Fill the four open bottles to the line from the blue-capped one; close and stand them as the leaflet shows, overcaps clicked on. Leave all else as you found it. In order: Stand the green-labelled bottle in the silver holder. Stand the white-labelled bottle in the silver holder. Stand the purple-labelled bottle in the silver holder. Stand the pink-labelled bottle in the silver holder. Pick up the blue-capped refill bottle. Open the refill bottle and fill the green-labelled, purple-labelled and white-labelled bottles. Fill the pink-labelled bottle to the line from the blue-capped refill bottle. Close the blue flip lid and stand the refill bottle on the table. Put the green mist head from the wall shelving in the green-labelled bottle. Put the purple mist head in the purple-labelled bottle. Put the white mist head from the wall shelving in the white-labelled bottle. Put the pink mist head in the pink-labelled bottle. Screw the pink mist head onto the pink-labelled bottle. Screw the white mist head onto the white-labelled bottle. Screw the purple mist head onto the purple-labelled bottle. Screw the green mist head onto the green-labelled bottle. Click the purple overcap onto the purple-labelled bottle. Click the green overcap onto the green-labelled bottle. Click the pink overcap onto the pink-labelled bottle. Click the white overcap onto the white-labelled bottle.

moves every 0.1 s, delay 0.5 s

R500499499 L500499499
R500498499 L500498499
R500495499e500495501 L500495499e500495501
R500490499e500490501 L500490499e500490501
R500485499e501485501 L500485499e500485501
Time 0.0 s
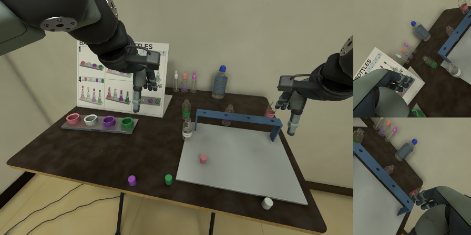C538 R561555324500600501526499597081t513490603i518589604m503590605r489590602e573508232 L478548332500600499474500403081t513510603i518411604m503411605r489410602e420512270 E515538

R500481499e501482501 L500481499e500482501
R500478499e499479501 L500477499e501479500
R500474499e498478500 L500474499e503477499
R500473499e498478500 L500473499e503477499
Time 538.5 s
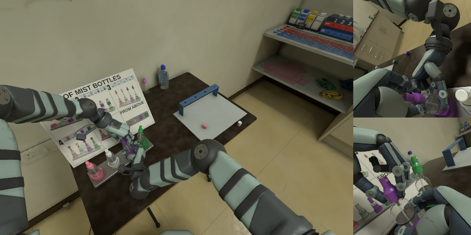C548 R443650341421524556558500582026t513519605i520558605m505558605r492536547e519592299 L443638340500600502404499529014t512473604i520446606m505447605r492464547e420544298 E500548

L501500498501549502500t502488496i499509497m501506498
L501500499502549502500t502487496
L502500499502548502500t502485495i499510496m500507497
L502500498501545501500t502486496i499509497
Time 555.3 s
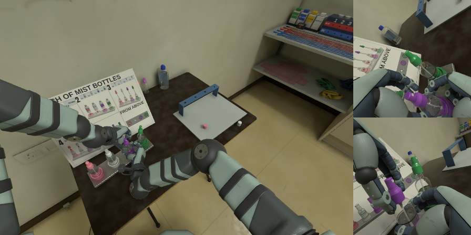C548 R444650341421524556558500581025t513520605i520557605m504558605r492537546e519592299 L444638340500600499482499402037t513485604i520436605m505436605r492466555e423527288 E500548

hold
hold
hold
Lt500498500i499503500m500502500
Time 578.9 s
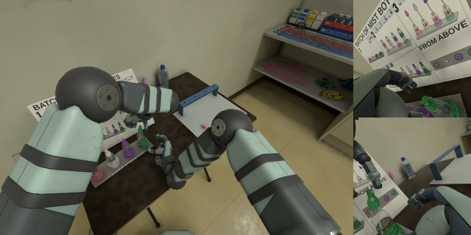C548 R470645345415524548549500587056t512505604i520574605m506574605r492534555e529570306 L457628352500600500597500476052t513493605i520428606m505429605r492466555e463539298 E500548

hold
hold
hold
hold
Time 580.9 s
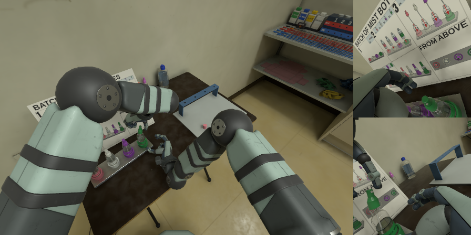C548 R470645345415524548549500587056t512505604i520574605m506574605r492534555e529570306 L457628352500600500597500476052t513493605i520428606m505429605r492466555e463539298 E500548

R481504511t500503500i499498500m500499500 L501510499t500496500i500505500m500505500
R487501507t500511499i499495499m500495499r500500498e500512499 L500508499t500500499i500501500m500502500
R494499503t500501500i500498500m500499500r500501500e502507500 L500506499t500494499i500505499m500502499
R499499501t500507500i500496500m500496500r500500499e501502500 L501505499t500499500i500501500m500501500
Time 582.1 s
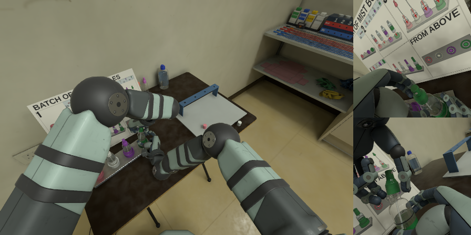C548 R457650354416524548549500587040t513513604i520566605m505566605r492534555e525581304 L457637353500600500597500476029t513481604i520440605m505439605r492466555e464545300 E500548

hold
hold
Rt500501500i500499500m500499500 Lt500498500i500501500m500502500
Rt500505500i500495500m500496500 Lt500495500i500505500m500505500
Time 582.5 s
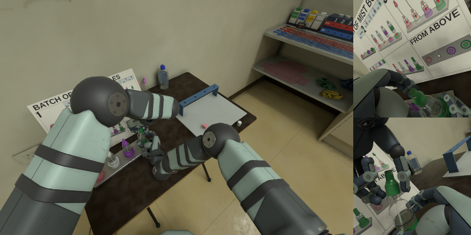C548 R457650354416524548549500587042t513512604i520566605m505566605r492534555e525581304 L457637353500600500597500476032t513483604i520439605m505438605r492467555e464545300 E500548

Rt500508500i500492500m500492500 Lt500492500i500508500m500508500
Rt500511500i500490500m500490500 Lt500491500i500505500m500505500
Rt500502500i500499500m500499500 Lt500496500i500505500m500505500
Rt500512498i499495499m500497499r500500499 Lt500497500i500504500m500504500
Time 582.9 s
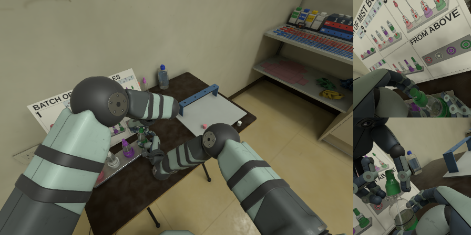C548 R457650354416524548549500587041t513512604i520566605m505566605r492534555e525581304 L457637353500600500597500476032t513483604i520439605m505438605r492467555e464545300 E500548

Rt501522494i499490497m499491497r500500497 L500500499t500498499i500502499m500502499
Rt502528491i499486496m499488496 Lt501489497i499504499m500504498r500499498
Lr500500497
Rr500500498 Li499504499
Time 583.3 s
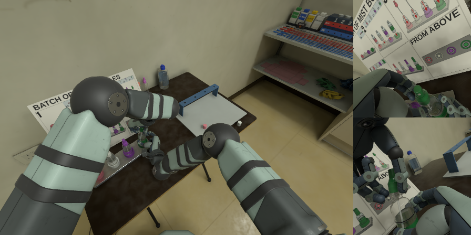C548 R457650354416524548549500587030t513517605i520559605m505559605r492534555e525581304 L457637353500600500597500476019t513476604i520445605m505445605r492467555e464545300 E500548

Rt501527491r500500498 Li499507498m500503499r500500498
Rm500489496r500500498 Li499508498r500500498
Ri498486496r500500498 Lr500500498
Lt502492498r500500498
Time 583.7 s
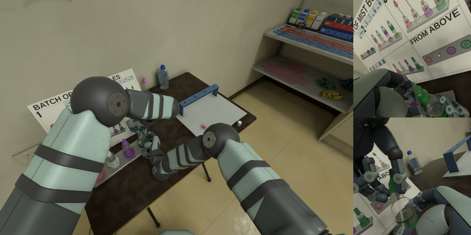C548 R457650354416524548549500587026t514519605i520558605m505557605r492534553e525581304 L457637353500600500597500476012t512472604i520447605m505450604r492466554e464545300 E500548

Rt501528490m500488496r500501498 Lr500500498
Lt502493498r500500498
Lt502494498i499506498r500499498
Rr500501499 Lt502495499m500499501
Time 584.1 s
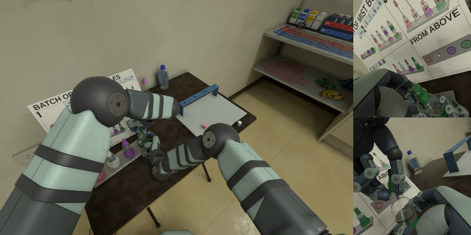C548 R457650354416524548549500587026t514519605i520558605m505557605r492534551e525581304 L457637353500600500597500476009t512471604i520447605m505453603r492466552e464545300 E500548

L500499499500513500500
L500499500500534500500r500499499
L500500499500547500500t503493498m500501500
L500500498500550500500t503492498
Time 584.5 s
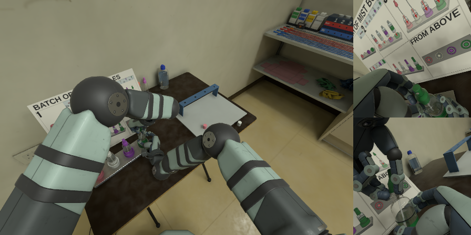C548 R457650354416524548549500587026t514519605i520558605m506557605r492535548e525581304 L457637353500600500597500476008t512471604i520447606m505453603r492466549e464545300 E500548

L500500499500551500500t503490497i499507498m500502499r500499500
L500500499499552500500t502489497i499509498m500502499
L500500499499551500500t502488496i499510497m500503499
L500500499500551500500t502488496i499512496
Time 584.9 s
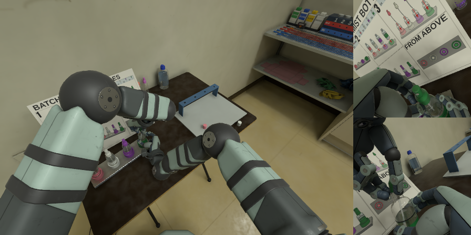C548 R457650354416524548549500587026t514519605i520558605m506557605r492536548e524581304 L457637353500600500589500454009t512472604i519448605m505452604r492465548e460540299 E500548

L500501499500551500500t502488495i498513495m500503498
L501501499500551500500t502487495i498511497m500502499
L501501499499552500500t502489496i498511497m499502499
L501501499499553500500
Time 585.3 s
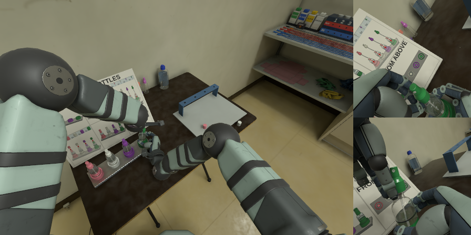C548 R457650355416524548549500587026t514519605i520557605m506557605r492536548e525581304 L457637353500600499532499405007t513470604i520446606m505454603r492464547e446531295 E500548

L501502498499553500500t502490496m500503499
L501502497499552501500i499509497
L501502497499552501500t501492497m500504499
L501502497499552501500t501493497
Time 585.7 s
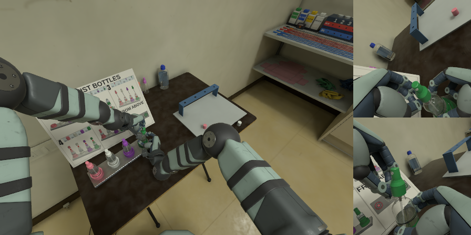C548 R457650354416524548549500587025t513518605i520556605m506556604r492536548e525581304 L457637353500600500459500409000t512464602i519448605m505457602r492464547e428531294 E500548

L501502497499551501500
L500502497499551502500t501494497i500506498m500505498
L500503496498552502500
L499502496498552502500
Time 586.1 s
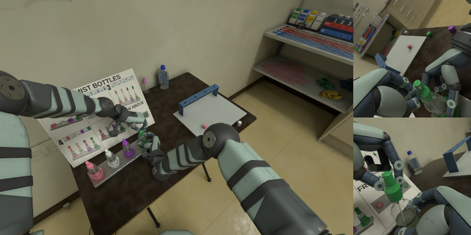C548 R457650354416524548549500587025t511517605i520554604m506555604r492536548e525581304 L458636354500600501407500464000t514460601i519454604m505456603r492464547e424540298 E500548

L498502497499551502500i499506498
L499502497499552502500t500494498
L500502497499551502500
L501501497500551502500
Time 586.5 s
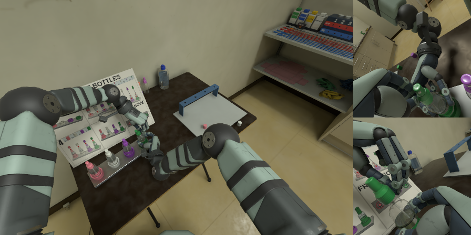C548 R456650354416524548549500587025t510516605i520554604m506555604r492536548e525581304 L458636354501600502408500539000t514458600i519455604m505457603r492464547e427556304 E500548

L501500497500552502500
L500500497500552502500t501493497
R501499499t503530490i499487496m499489496r500501499 L501499498500498500500i498508497m499505498
R500499499
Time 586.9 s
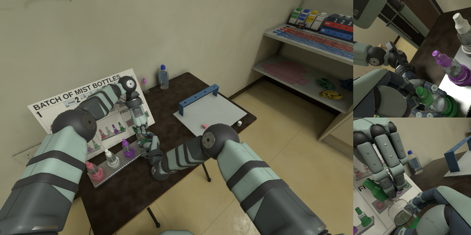C548 R456650355416524548549500587026t511517605i520555605m506556604r492536548e525581304 L458636354501600501461499592000t514458600i520455604m505457603r492464547e438575308 E500548

Lt501493497
hold
L502500497
Li499507497e502512499
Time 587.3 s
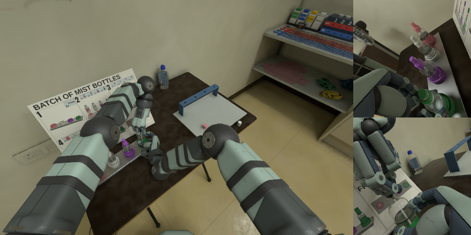C548 R456650355416524548549500587026t514518605i520556605m506556605r492536548e524582304 L458636353501600501537499593000t514458601i519455604m505457603r492464547e449578308 E500548

hold
Lm500505497
hold
hold
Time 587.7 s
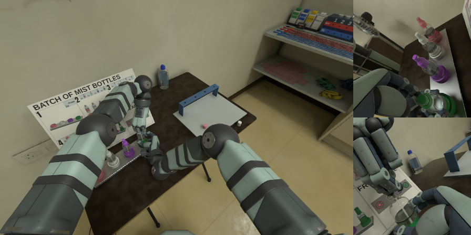C548 R456650355416525548549500587025t514518605i520557605m506556605r492537547e525581304 L458636354502600501516499599000t513458601i519456604m504458603r492464547e448578309 E500548

Lm500505498
hold
hold
Lt501495498i499506498m500504498r499499499
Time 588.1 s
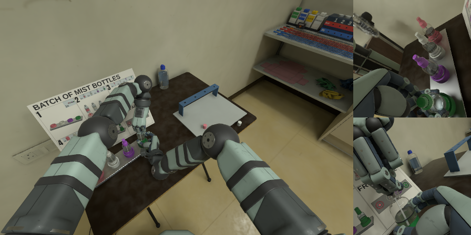C548 R456650355416525548549500587025t514518605i520557605m506556605r492537547e524581304 L458636354501600501516499599000t513458601i520456604m504458603r492464547e448580308 E500548

Lt500504501i500501500m501499500r499499498
Lt499506502i500500501m501498501r500501500
Lr500502502
Lt500499499i499503499m500502499r500502504
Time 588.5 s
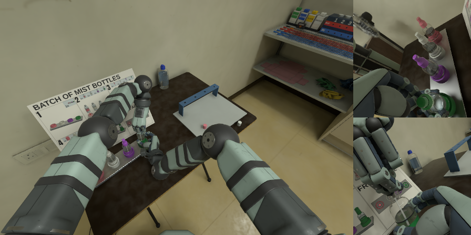C548 R456650355416525548549500587025t514518605i520557605m506556605r492537547e524581304 L458636354501600501516499599000t513458601i520456604m504458604r492464547e447580308 E500548

Lt501492496i498506497m499505497r500500502
Lt501490496i498507497m499506497r500499500
hold
Li498507497r500499498
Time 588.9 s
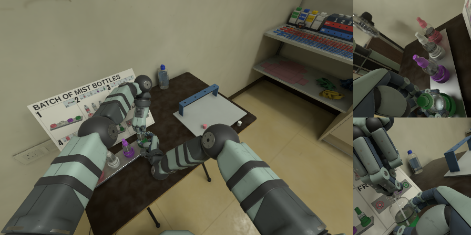C548 R456650355416525548549500587025t514518605i520557605m506556605r492537547e524582304 L458635354501600501516499599000t513459601i520455605m505457604r491463546e447580308 E500548

hold
Lt502491496m501505497
hold
hold
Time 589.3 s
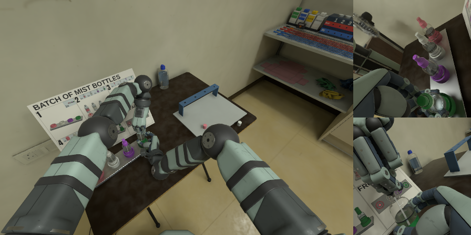C548 R456650355416525548549500587025t514518605i520557605m506556605r492537547e524581304 L458635354501600501516499599000t513459601i520456605m504458603r491464549e447580308 E500548

Li499508497
hold
hold
hold
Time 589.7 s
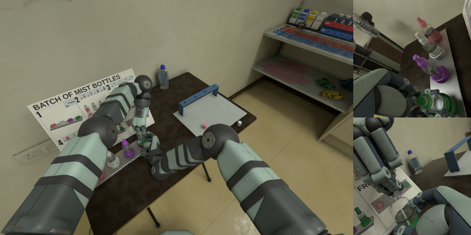C548 R456650355416525548549500587025t514518605i520557605m506556605r492537547e524581304 L458635354501600501516499599000t513458601i519456605m504458604r491463547e447580308 E500548

hold
hold
hold
hold
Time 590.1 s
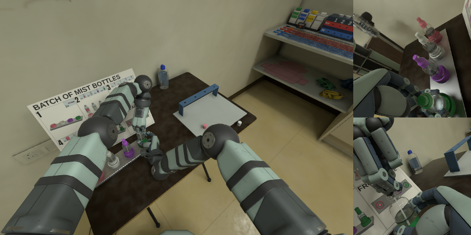C548 R456650355416525548549500587025t514518605i520557605m506556605r492537547e524582304 L458635354501600501516499599000t514458601i521456605m506458604r491463547e447580308 E500548

hold
Lt500498499i498504499m499502500r500499498
Lt499505501i499500500m499499501r500500499
Lr500501501
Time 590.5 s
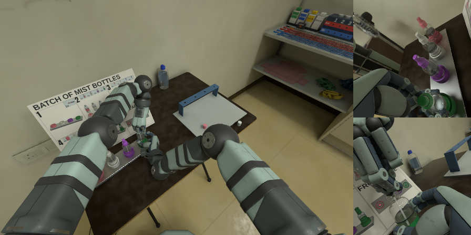C548 R456650355416525548549500587025t514518605i520557605m506556605r492537547e524582304 L458635354501600501516499599000t514458601i521456605m506458604r491463547e447580308 E500548

Lt499502500i500502499m499500500r500502503
Lt500494498i499505498m500503498r500501503
Lt501489496i498508497m500506497r500500501
Lt502489496m500506497
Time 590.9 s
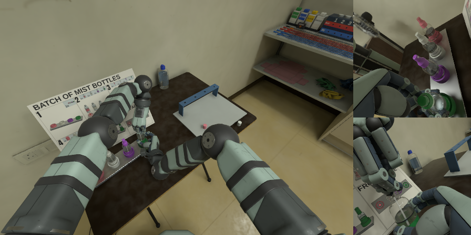C548 R456650355416525548549500587025t514518605i520557605m506556605r492537547e524582304 L458635354501600501516499599000t514458601i521456605m505458604r491463546e447580308 E500548

Lm500506497r500499499
hold
Lr500500499
Lr500500499
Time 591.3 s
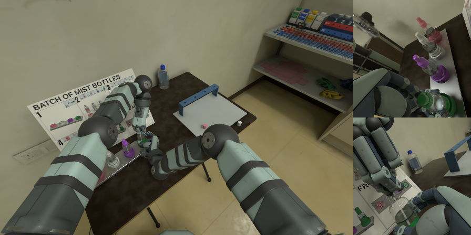C548 R456650355416525548549500587025t514518605i520557605m506556605r492537547e524581304 L458635354501600501516499599000t513460601i520456605m504458604r491465548e447580308 E500548

hold
Lt501493497i498507497m500504498r500499499
Lt499502500i499502499m499500500r500499498
Lt499505501i499500500m500499501r501500500
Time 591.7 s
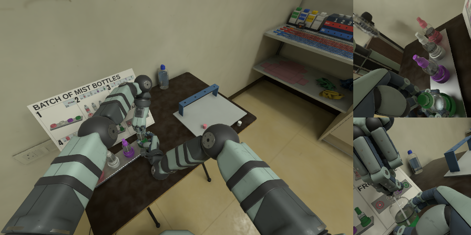C548 R456650355416525548549500587025t514518605i520557605m506556605r492537547e524582304 L458635354501600501516499599000t513458602i520456605m505459604r491464548e447580308 E500548

Li500501500r500501502
Lt499501501r500502504
Lt500494498i499505498m500504498
Lt501489495i498508497m499506496r500500501
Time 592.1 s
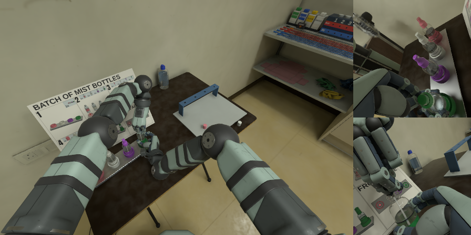C548 R456650355416525548549500587025t514518605i520557605m506556605r492537547e524582304 L458635354501600501516499599000t513458602i520456605m505459604r491464547e447580308 E500548

Lt501489495i497508496m500506496r500499499
Lr500499498
hold
hold
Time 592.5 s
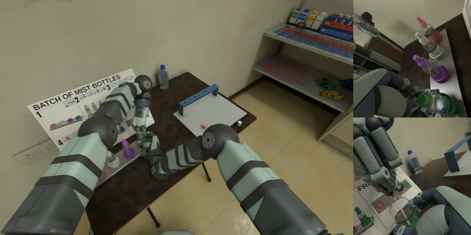C548 R456650355416525548549500587025t514518605i520557605m506556605r492537547e524582304 L458635354501600501516499599000t513460602i520456605m505458605r491464548e447580308 E500548

Lr500500499
hold
hold
hold
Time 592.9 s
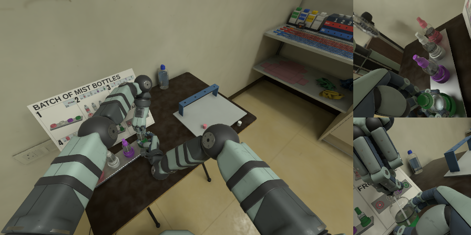C548 R456650355416525548549500587025t514518605i520557605m506556605r492537547e524581304 L458635354501600501516499599000t513458601i520456605m505459604r491464548e447580308 E500548

hold
hold
Lt501492496i498508497
Lt499501500i500503499m499500500r500499498
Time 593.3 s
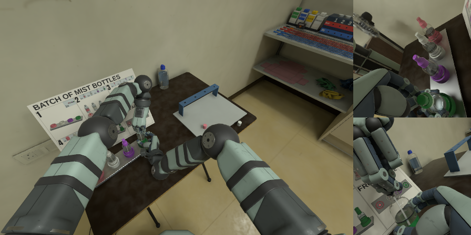C548 R456650355416525548549500587025t514518605i520557605m506556605r492537547e524581304 L458635354501600501516499599000t514458601i520456605m506459604r491464547e447580308 E500548

Lt499505501i501500500m499498501r500499500
Lr500501502
Lt499499499i499503499m500501500r500502503
Lt500492497i498507498m500504498r500501502
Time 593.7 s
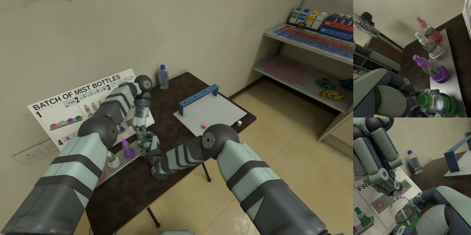C548 R456650355416525548549500587025t514518605i520557605m506556605r492537547e524581304 L458635354501600501516499599000t514458601i520456605m506459604r491464547e447580308 E500548

Lt501489496i498508497m500506497
Lr500499499
Li497508497
hold
